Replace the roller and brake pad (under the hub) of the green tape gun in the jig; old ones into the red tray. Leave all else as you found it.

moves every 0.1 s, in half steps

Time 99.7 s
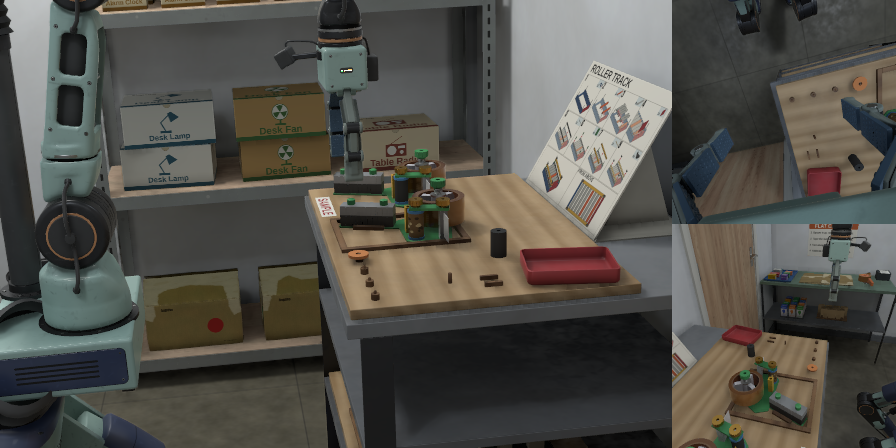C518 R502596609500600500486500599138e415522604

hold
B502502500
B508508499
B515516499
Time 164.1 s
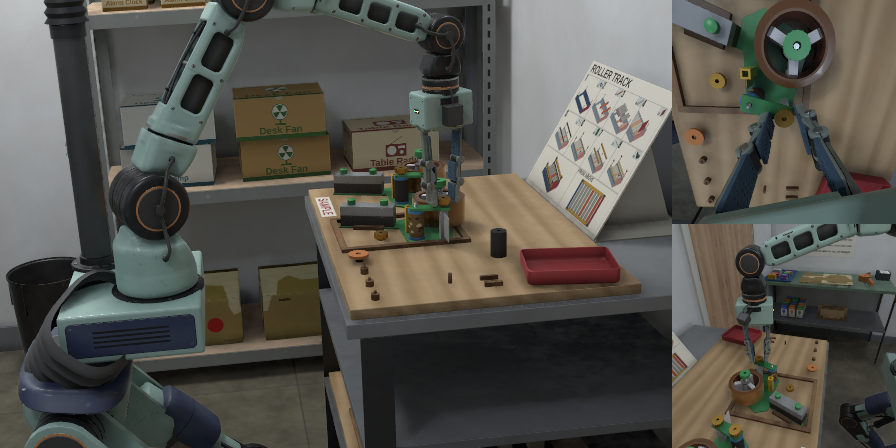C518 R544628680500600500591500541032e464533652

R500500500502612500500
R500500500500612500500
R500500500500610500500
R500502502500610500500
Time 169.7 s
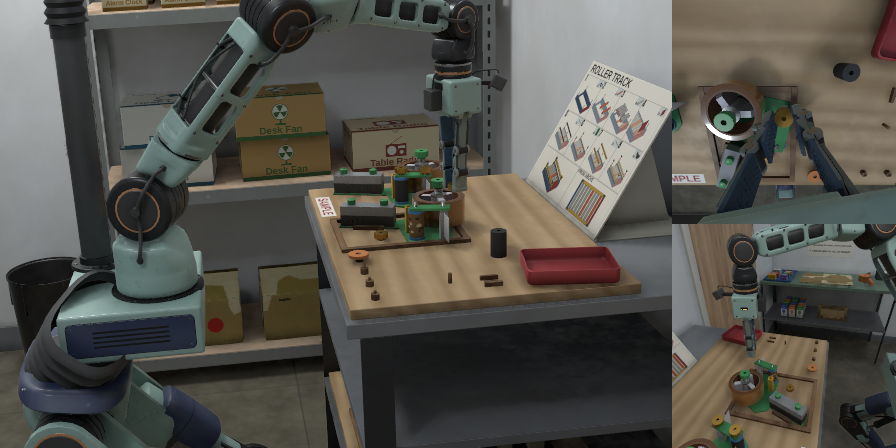C518 R552622681500600500531500405023e479541629

R576532514500576500500
R562564510500560500500
R539584505500538498500
R518582502501518496500
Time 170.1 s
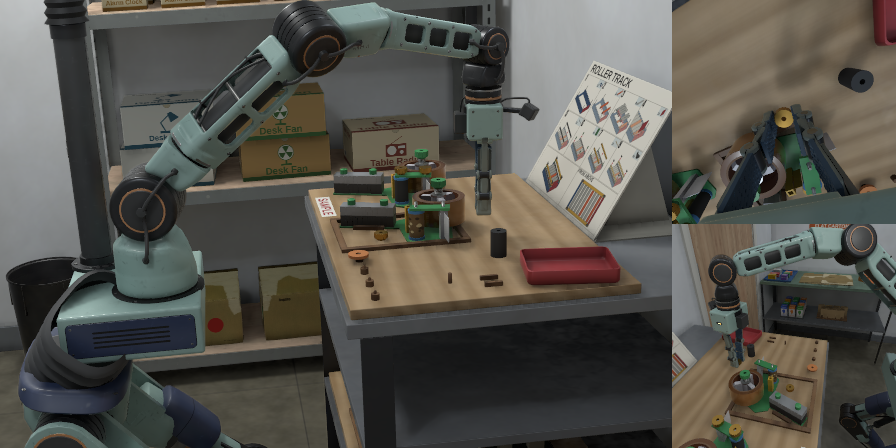C518 R563636683499600500493499400023e490551636

R506568501502506498500
R500544500
R500524500
R500510498
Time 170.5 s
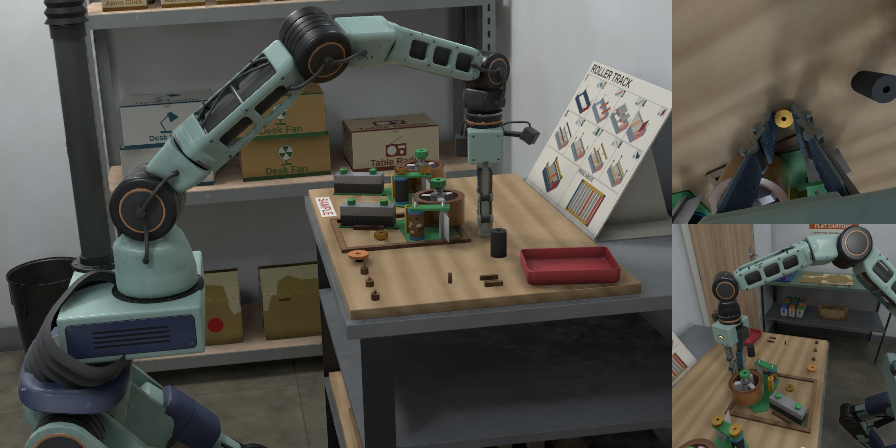C518 R564645683500600500492500400023e492553636

hold
hold
R500502500498500500510
R500502500498500500509
hold
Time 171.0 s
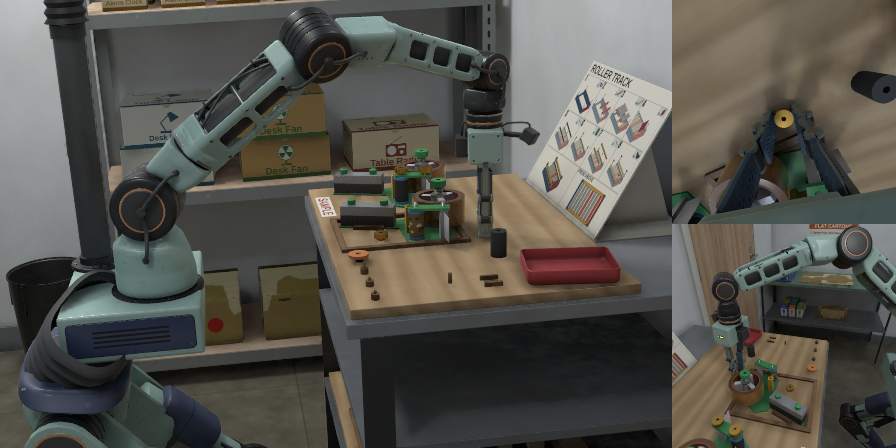C518 R564645683500600500491500400029e493554636

R500500500
R500492500
R500476500
R498456500
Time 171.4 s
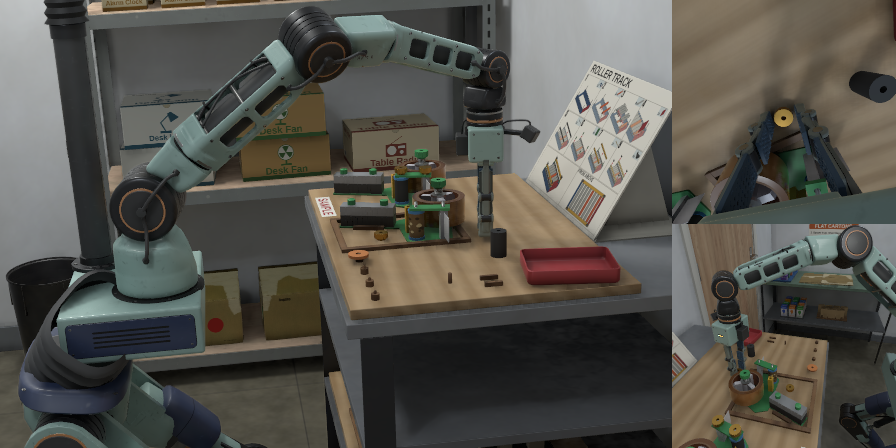C518 R564643683500600500492500400032e492553636

R496438501
R488424500
R471418498500502500500
R449428494
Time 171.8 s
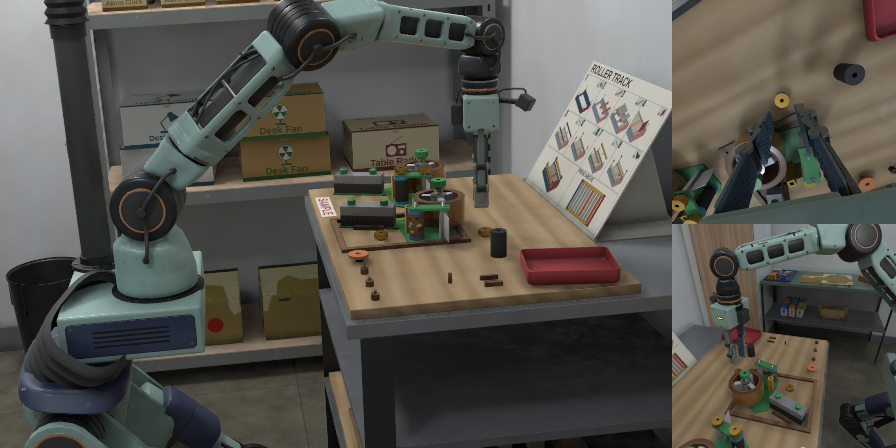C518 R561627683500600500491500400032e487547636

R427454493500502500500
R416482493500504500500
R418500492
R434512492500502502500
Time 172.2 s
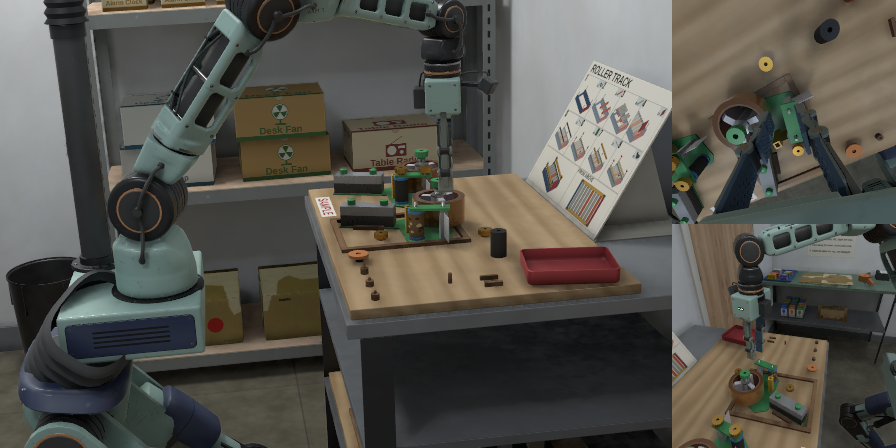C518 R544622681501600500489500401032e472535632

R461518497
R484516500
hold
hold
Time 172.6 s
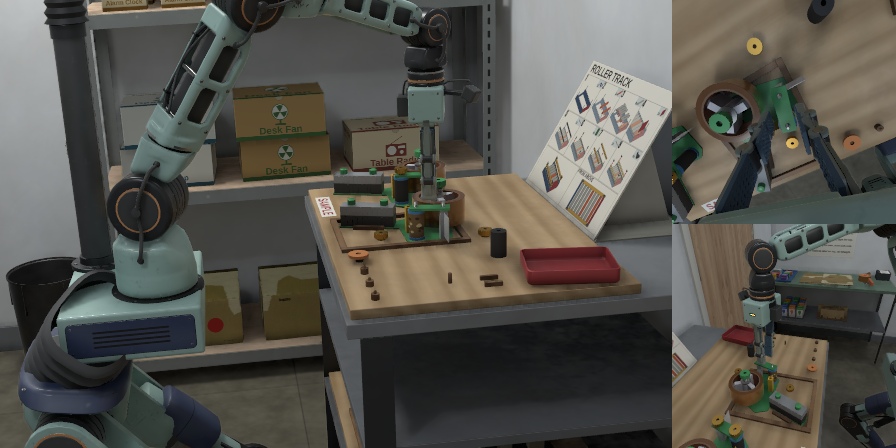C518 R538624681500600500489500401032e468533631

hold
R500516500500502500500
R500530500
R500530500
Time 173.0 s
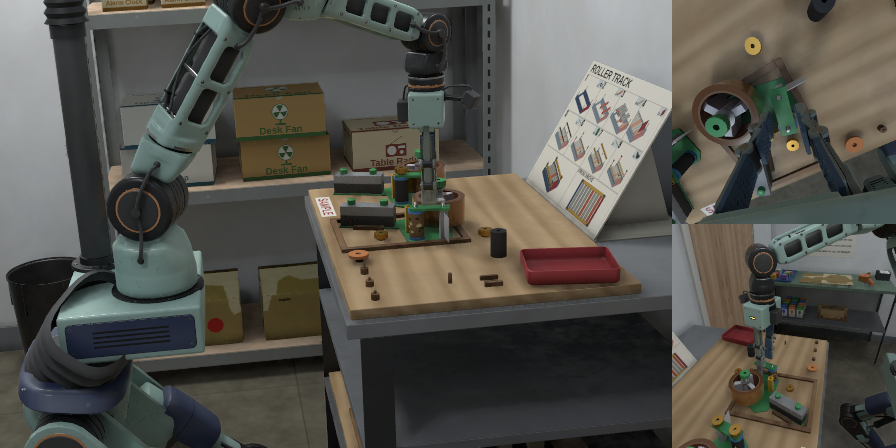C518 R538628681500600500488500401032e469534631

R500522500
R498512500
R500504500
hold
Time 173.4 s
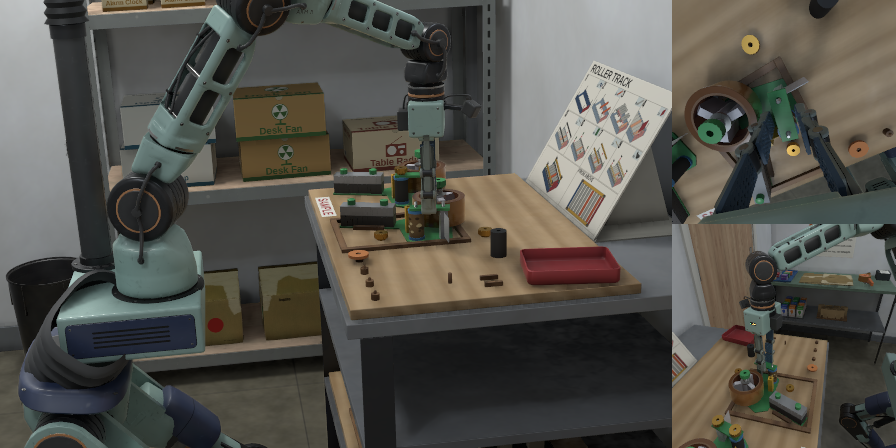C518 R538631681500600500488500401032e470534631

R500500500500500500484
R500500500
hold
hold
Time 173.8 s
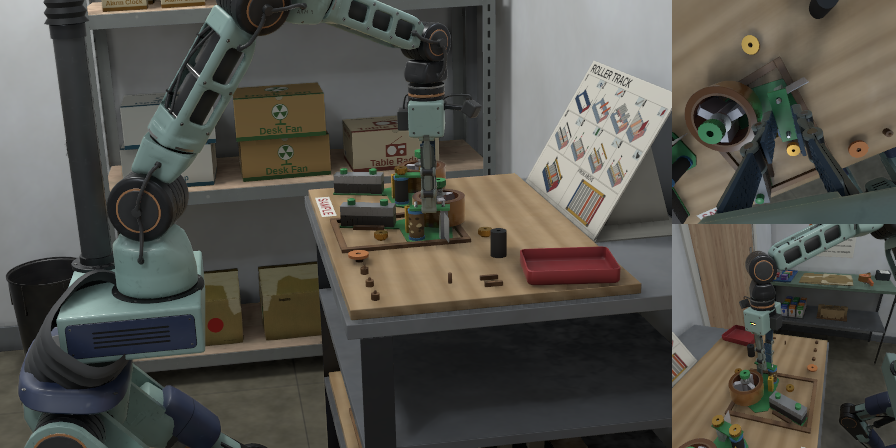C518 R538631681500600500488500401023e470534631

hold
R500500500500500500492
hold
hold
R500492500
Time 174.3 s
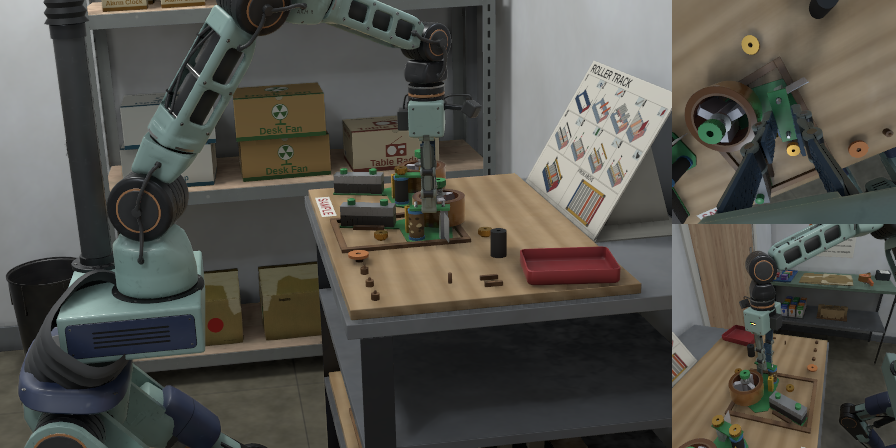C518 R538631681500600500488500401022e470534631

R500484500
R500472500
R499464494
R500456470
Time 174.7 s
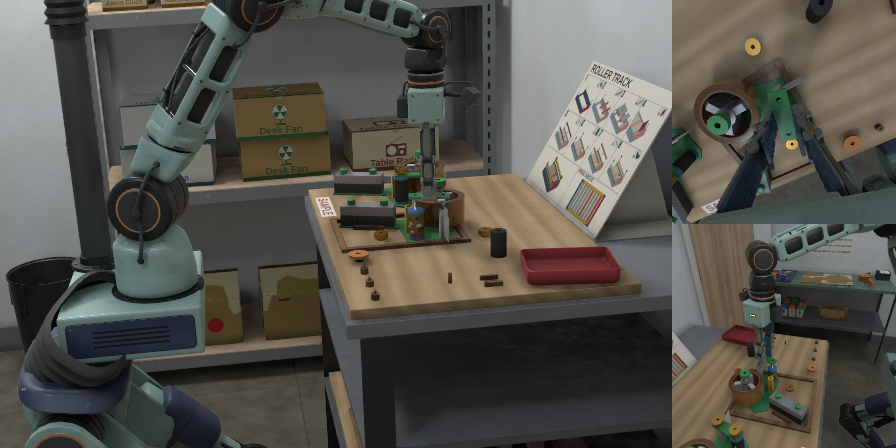C518 R538624680500600500488500401022e468533631

R501462441
R500494423e478488469
R500532421
R503570441
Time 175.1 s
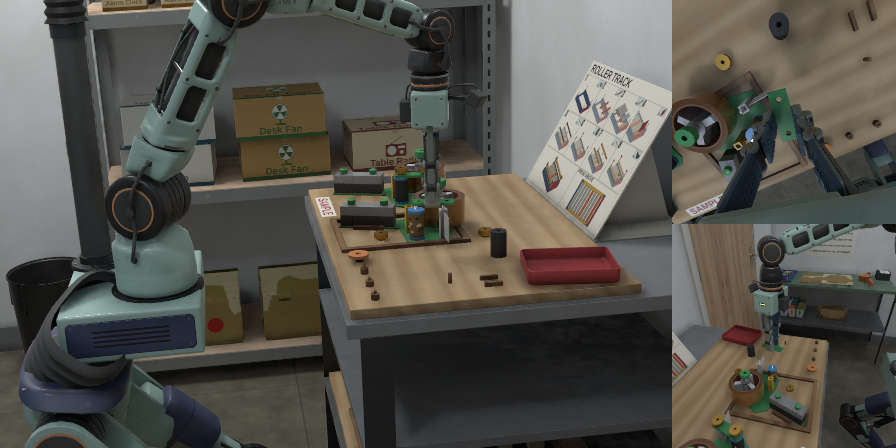C518 R539624666500600500488500401022e464530625

R500592472
R501594492
R500578498
R500550500
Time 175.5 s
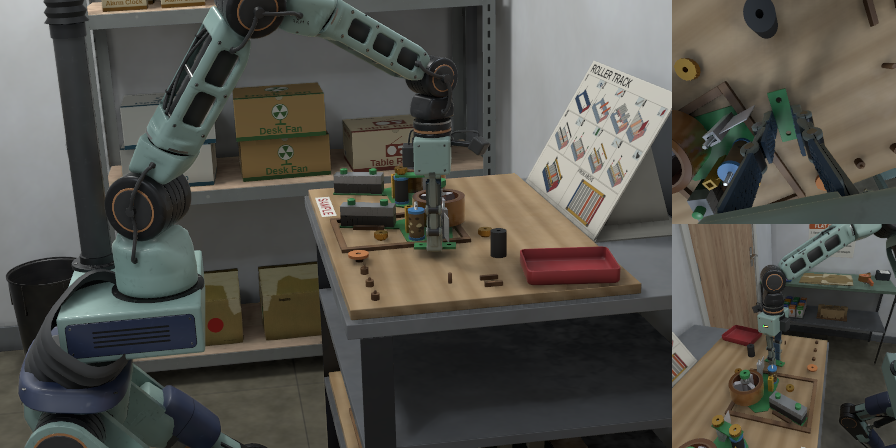C518 R539642662500600500488500401022e470534623

R500526500
R500510500
R500506500
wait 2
R500506500500500500510
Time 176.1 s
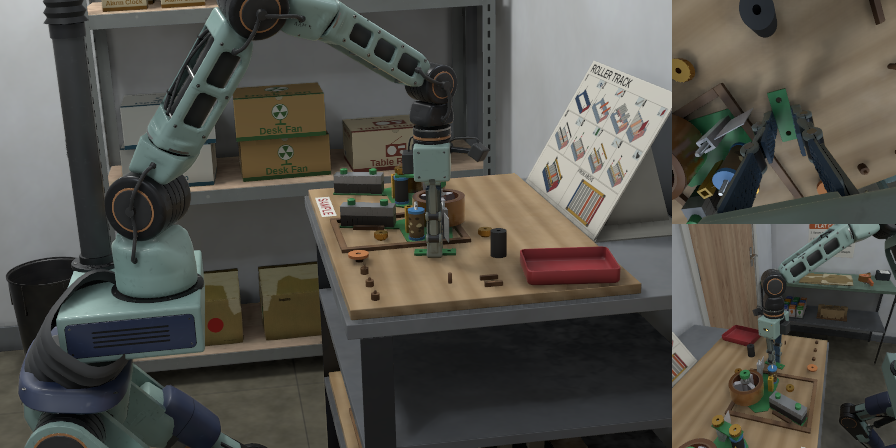C518 R539645662500600500488500401022e471535623

R500506500500500500509
hold
hold
R500500500
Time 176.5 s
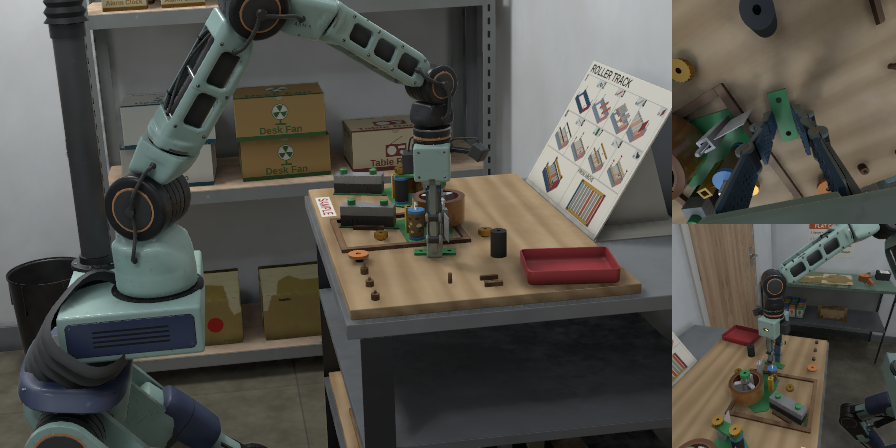C518 R539645662500600500488500401030e471535623

R500488500
R500462500
R500432502
R497414506500512500500
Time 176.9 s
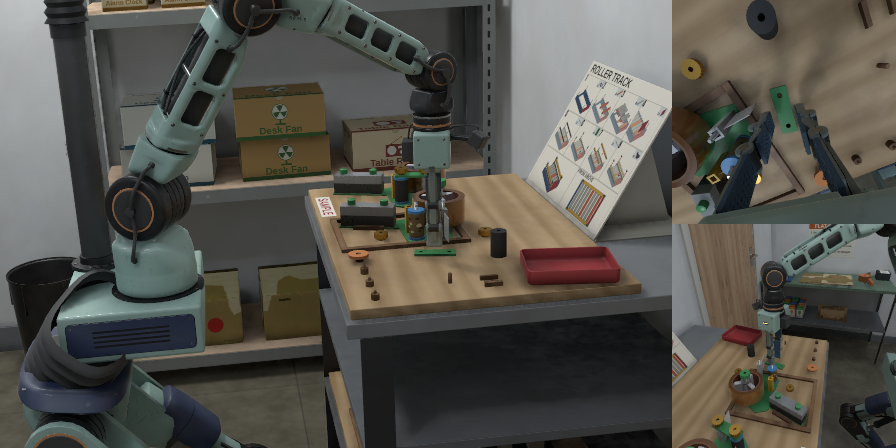C518 R539640662500600500488500401032e467533624

R492408519500530500500
R487424538500556500504
R483456557500586502500
R480488565500600502505
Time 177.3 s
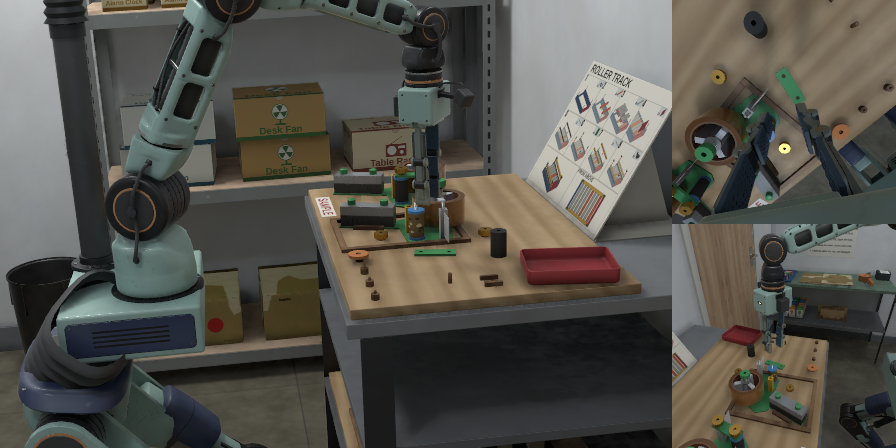C518 R536622670500600500448500414036e461529629

R482508563500598500500
R484514550500582500500
R490514534502554500500
R494508519502530500500
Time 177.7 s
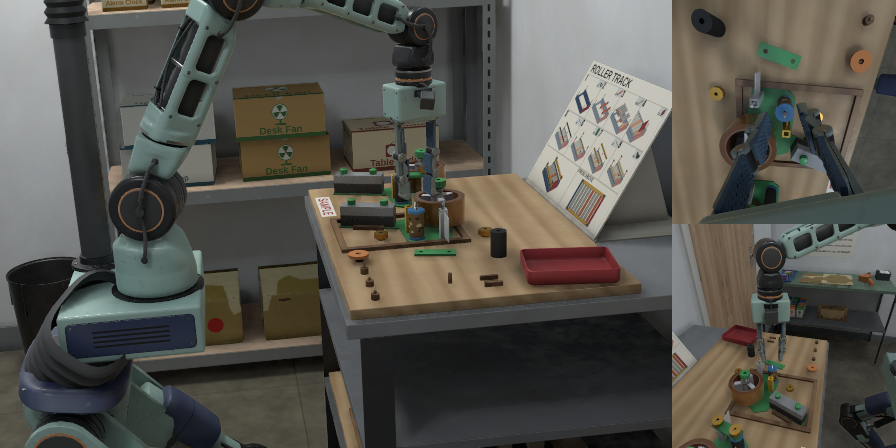C518 R533624680500600500411500455039e461529635

R497502506500512500500
hold
hold
hold
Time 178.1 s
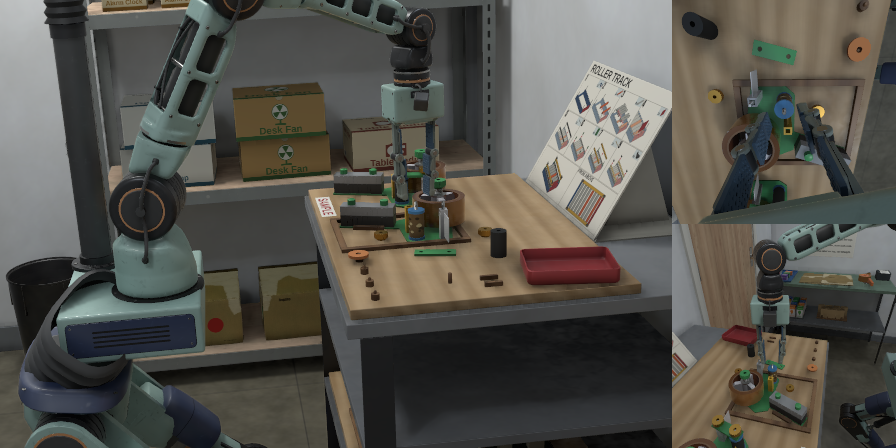C518 R532624681500600500407500463039e461529635

R500518500
R500536500
R500538500
R500528500
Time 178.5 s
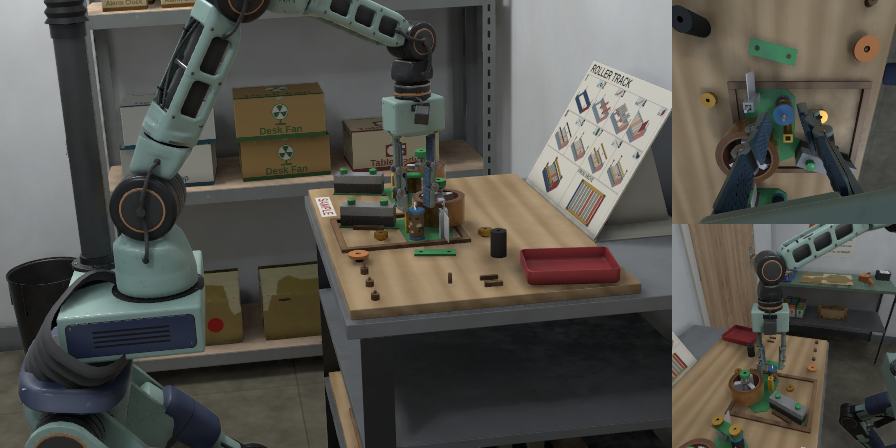C518 R532631681500600500407500463039e463530636

R500514500
hold
hold
R500500500500500500483
hold
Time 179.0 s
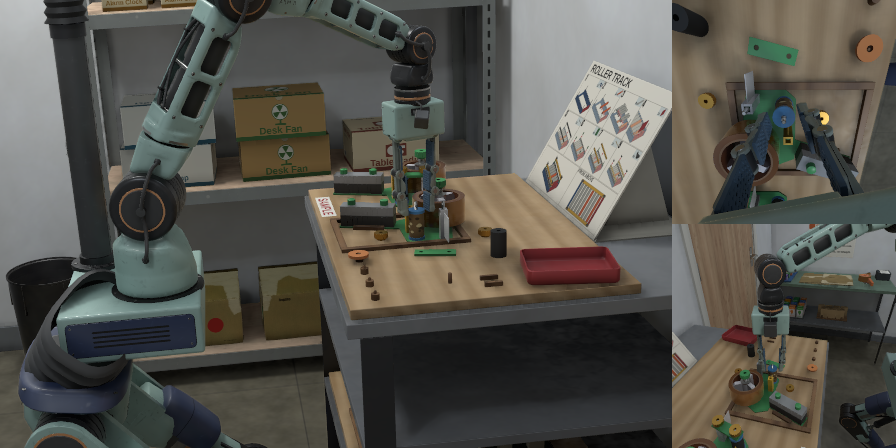C518 R532632681500600500407500463038e464530636

hold
hold
hold
hold
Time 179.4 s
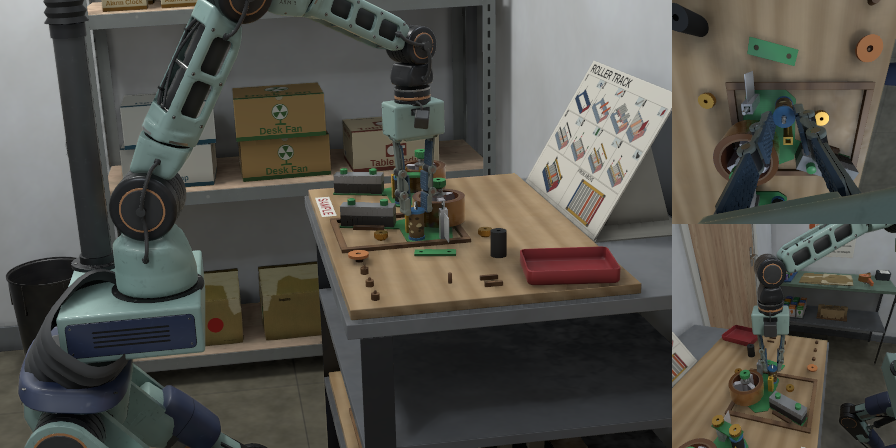C518 R532632681500600500407500463028e464530636

R500500500500500500492
hold
hold
hold
hold
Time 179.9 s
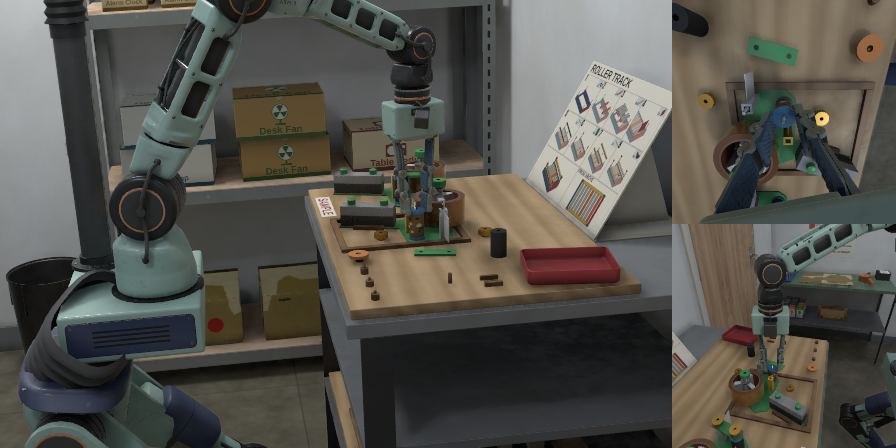C518 R532632681500600500407500463028e464530636

R500490500
R500480500
R500466500
R499458496
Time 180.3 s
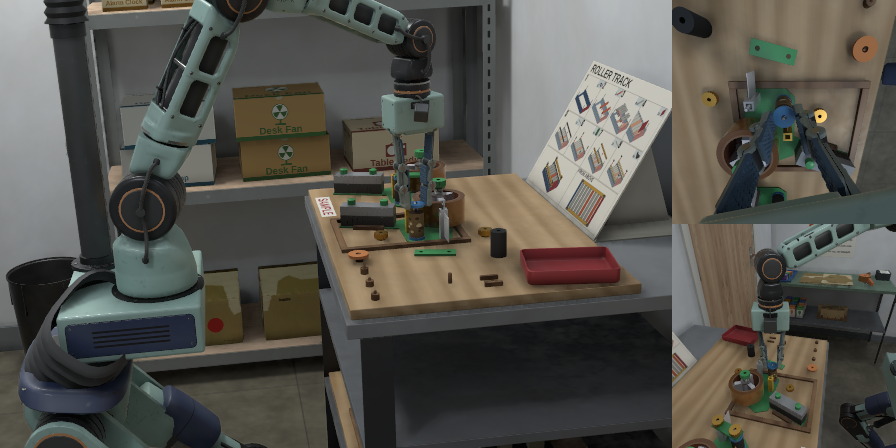C518 R532628681500600500407500463028e462530636

R491460475
R482472450
R476494426
R473516417
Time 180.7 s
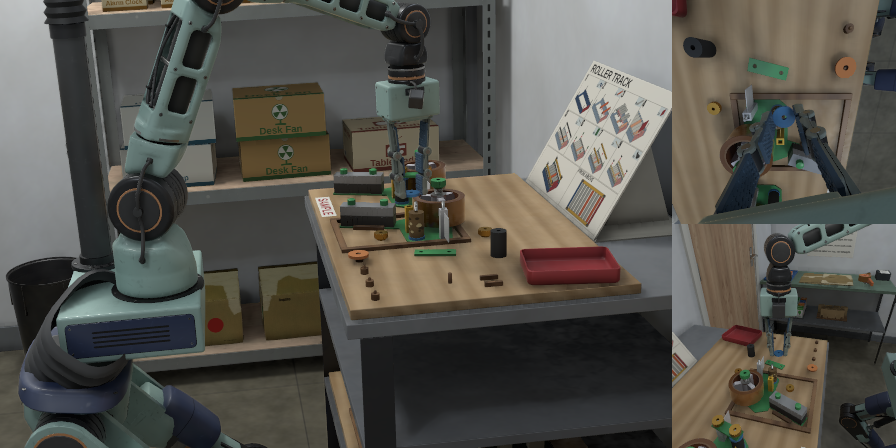C518 R529622672501600500407501463028e454526633

R473534415
R473546419
R477562432
R483572448
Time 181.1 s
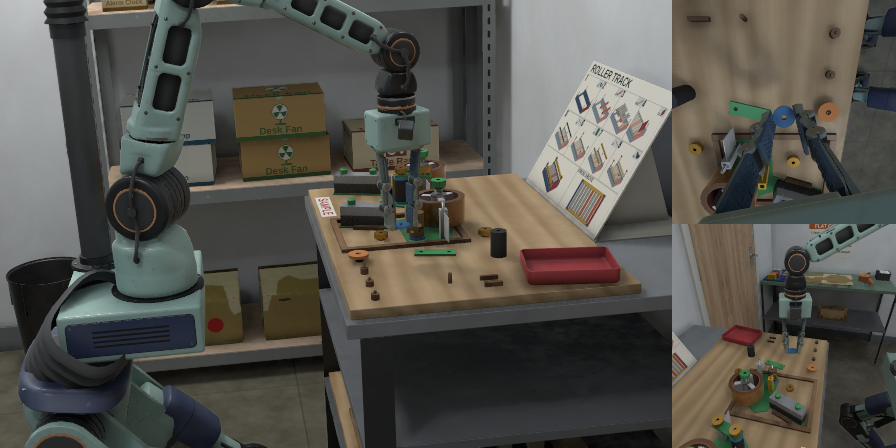C518 R524630656500600500407500463028e448524630

R492570469
R496560486
R498540496
R500522498
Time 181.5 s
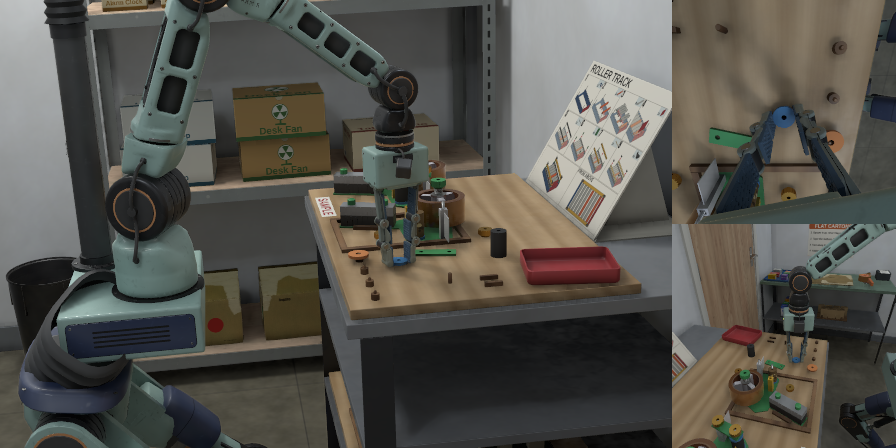C518 R522645650500600500407500463028e452526628

R500510500
hold
hold
R500508500500500500510
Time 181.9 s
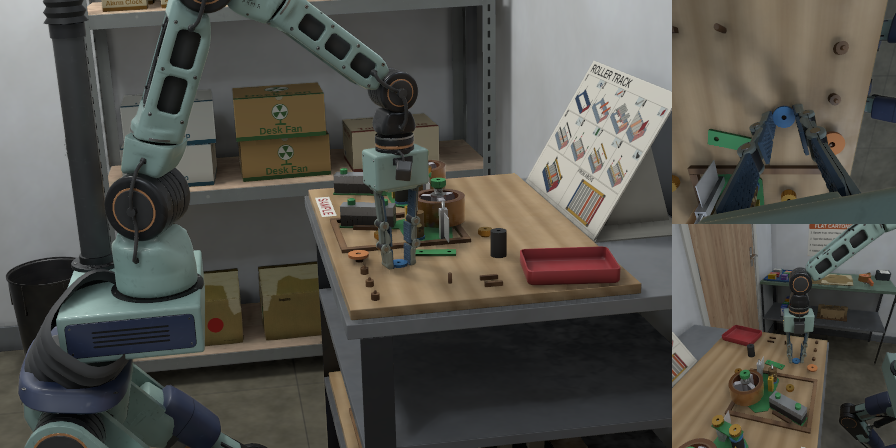C518 R522645650500600500407500463028e453526628

R500508500500500500509
hold
hold
R500500500
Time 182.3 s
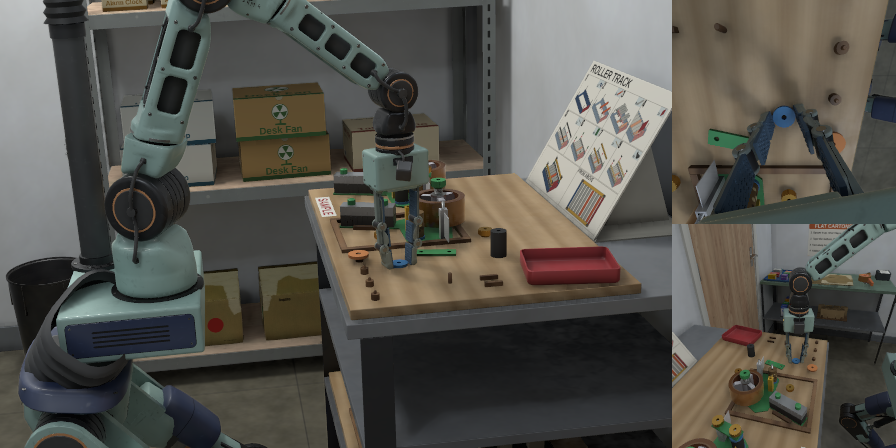C518 R522645650500600500407500463036e453526628

R500488500
R501464504
R504436512
R510424527
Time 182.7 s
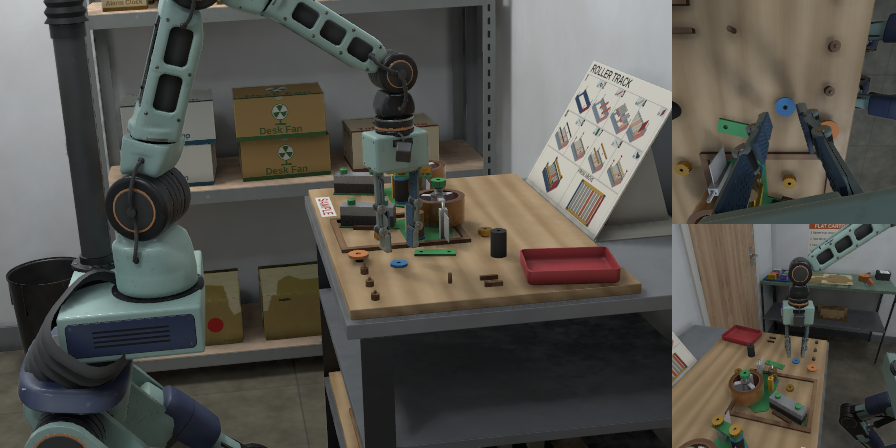C518 R523636652500600500407500463037e449525629

R517426550
R523440572
R529458587
R530476589
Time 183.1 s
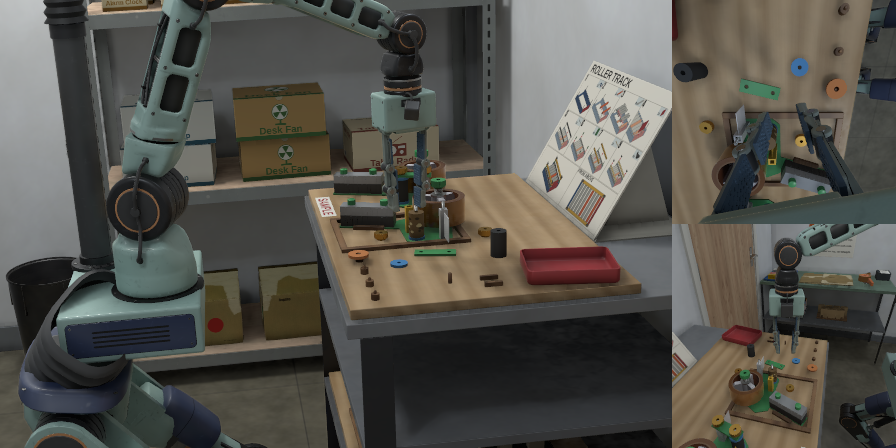C518 R528624668500600499407500463037e451525632

R528488589
R522498574
R516508546
R509510521
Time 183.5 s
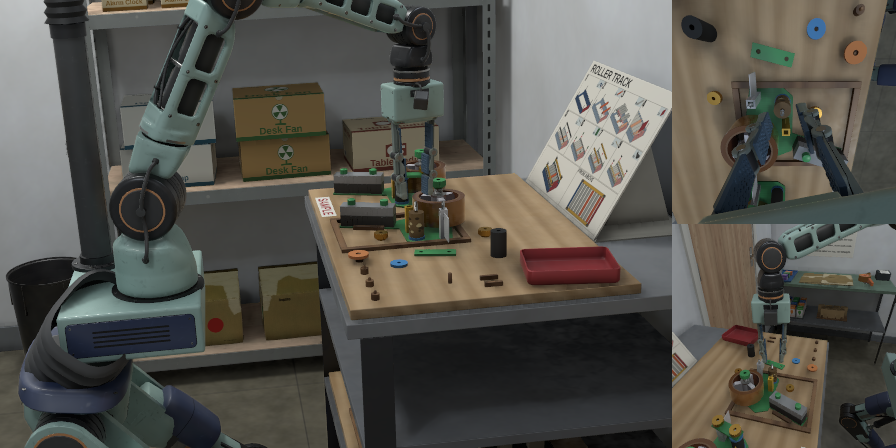C518 R532624681500600499407499463037e461529636

hold
hold
hold
hold
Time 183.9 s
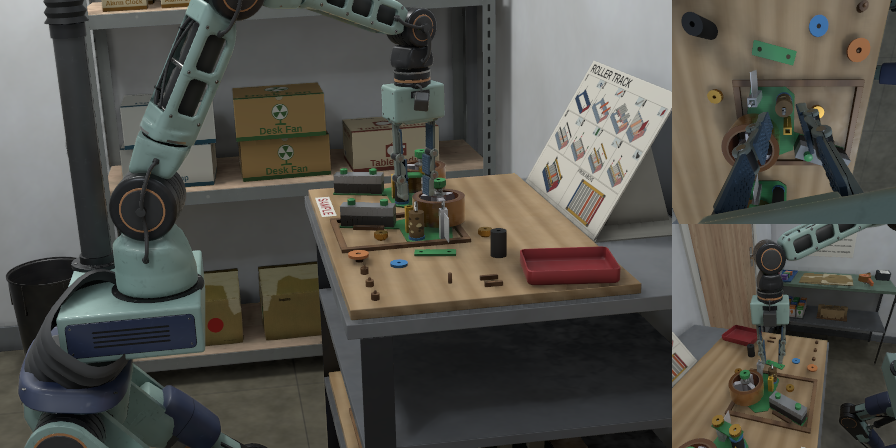C518 R532624681500600500407500463037e461529636

R500514500
R500530502
R500548502
R500554500
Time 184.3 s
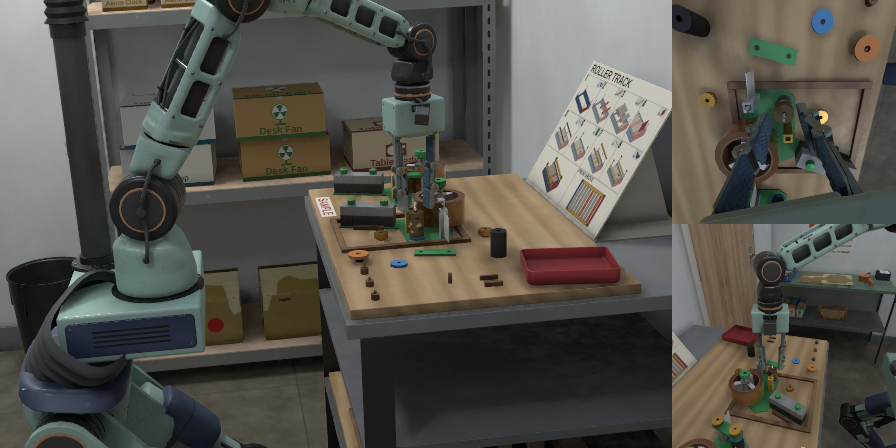C518 R532632681500600500407500463037e463530636

R500542500
R500524500
R500510500
hold
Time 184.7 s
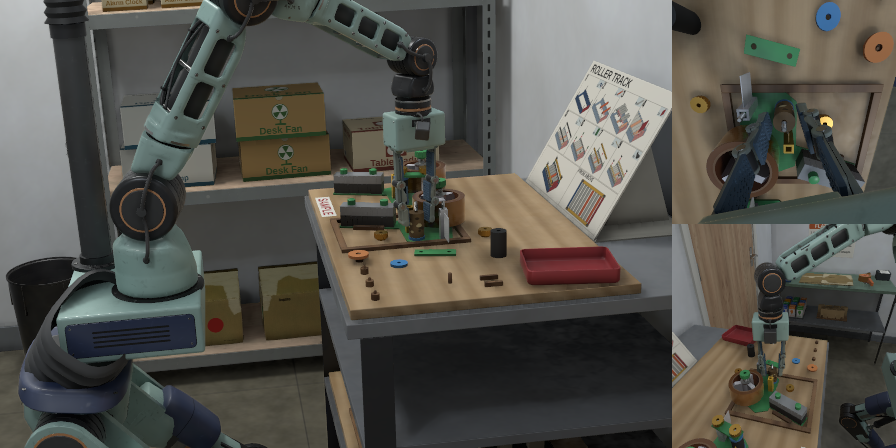C518 R532637681500600500407500463037e466531636

hold
R500500500502500500484
hold
R500500500500500500500
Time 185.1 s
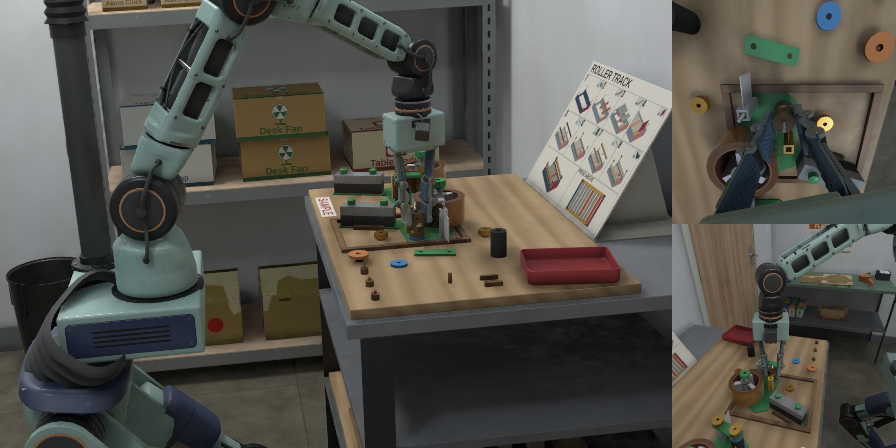C518 R532637681500600501407500463026e466531636

hold
hold
R500500500500500500494
hold
hold
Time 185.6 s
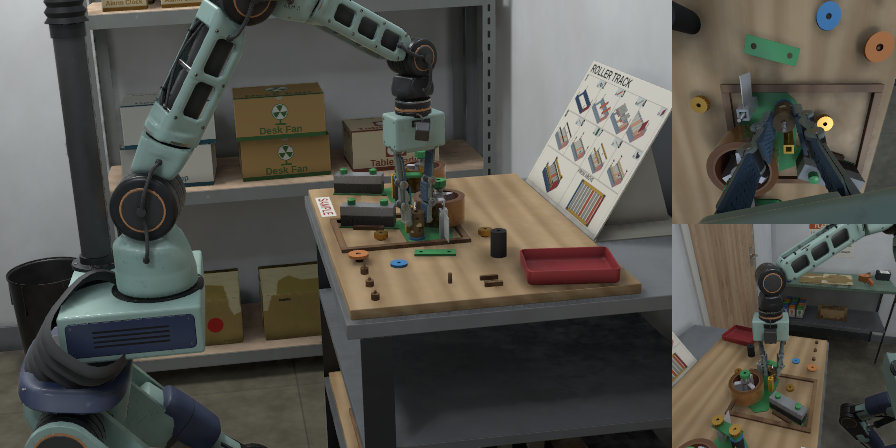C518 R532637681500600500407500463026e466531636

R498488500
R498476500
R500462500
R500456500
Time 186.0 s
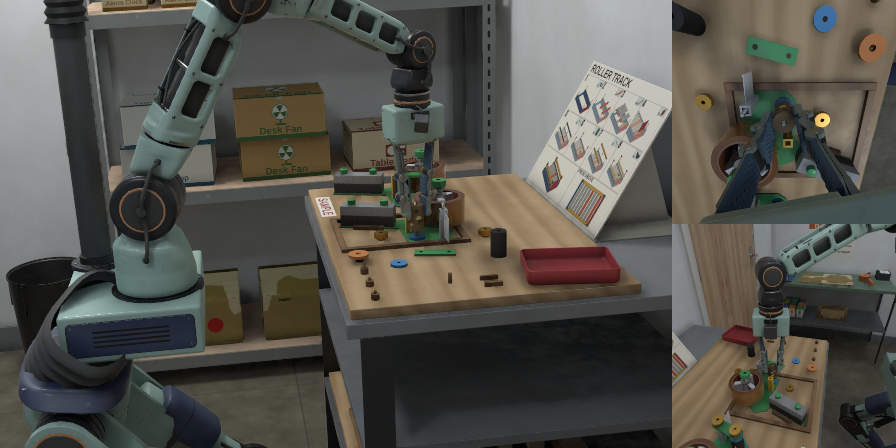C518 R532633681500600500407500463026e464530636

R500450500
R500450500
R500450500
R503452496500504500500
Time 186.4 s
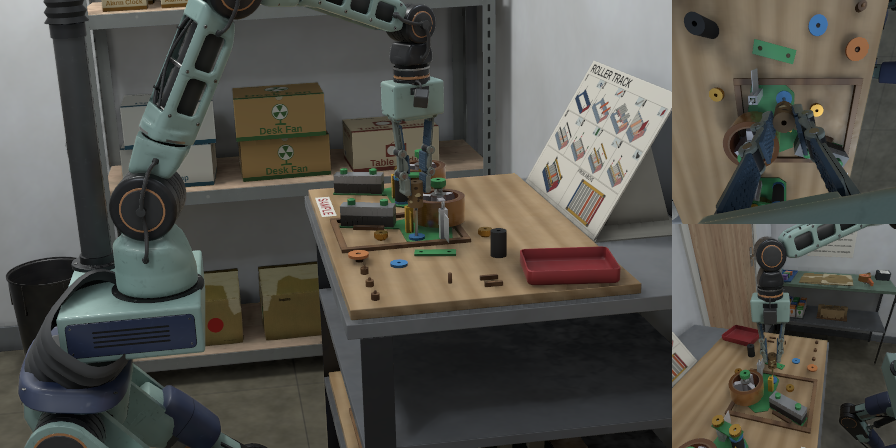C518 R532621682500600500407500463026e460529636

R523466477500522500500
R548482453500542500500
R568500435500558502500
R577510426500570500500
